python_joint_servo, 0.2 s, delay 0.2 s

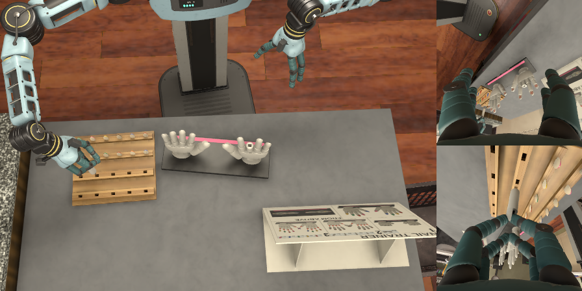R joints 96 74 -104 78 -57 76 -9, 497 -392 158, 9 48 -87, -99 -9 -15, 0, tips 18 -8 129, 19 7 131, -19 4 130, -19 -5 130. L joints 86 70 -61 139 104 -93 -74, 343 173 276, 15 -21 -97, 81 58 0, 112, tips 18 66 131, 19 -66 131, -19 -66 131, -19 66 131. Torso joints 718. Base. Camera 994 -103 1445, -35 6 -93, 16 99 0
right.servo_j([1.684, 1.288, -1.823, 1.366, -0.998, 1.332, -0.154])
right.gripper.move(0.000)
right.move_thumb(0.018, -0.008, 0.129)
right.move_index(0.019, 0.007, 0.131)
right.move_middle(-0.019, 0.004, 0.130)
right.move_ring(-0.019, -0.005, 0.130)
left.servo_j([1.493, 1.219, -1.066, 2.419, 1.809, -1.616, -1.292])
left.gripper.move(0.112)
left.move_thumb(0.018, 0.066, 0.131)
left.move_index(0.019, -0.066, 0.131)
left.move_middle(-0.019, -0.066, 0.131)
left.move_ring(-0.019, 0.066, 0.131)
torso.move(0.718)
base.move(0.000, 0.000, 0.000)

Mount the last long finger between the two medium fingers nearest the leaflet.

right.servo_j([1.703, 1.290, -1.815, 1.388, -1.004, 1.346, -0.125])
right.move_thumb(0.018, 0.017, 0.113)
right.move_index(0.019, -0.031, 0.100)
right.move_middle(-0.019, -0.031, 0.100)
right.move_ring(-0.019, 0.031, 0.100)
